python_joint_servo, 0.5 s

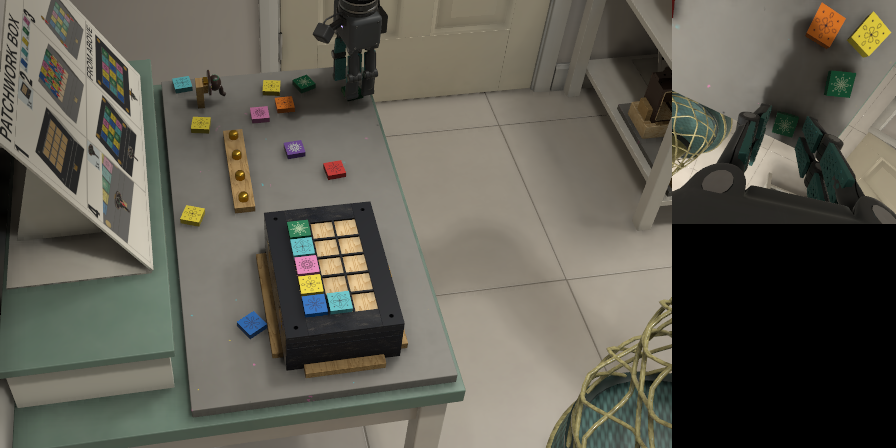R joints 136 38 29 103 -57 -59 6, 745 -299 857, 0 1 -100, 51 -86 0, 44. Torso joints 486. Camera 612 1012 1916, 8 -67 -74, -99 -15 3
arm.servo_j([2.373, 0.660, 0.508, 1.794, -0.993, -1.034, 0.100])
arm.gripper.move(0.044)
torso.move(0.486)

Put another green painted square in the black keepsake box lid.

arm.servo_j([2.357, 0.655, 0.500, 1.794, -1.001, -1.012, 0.102])
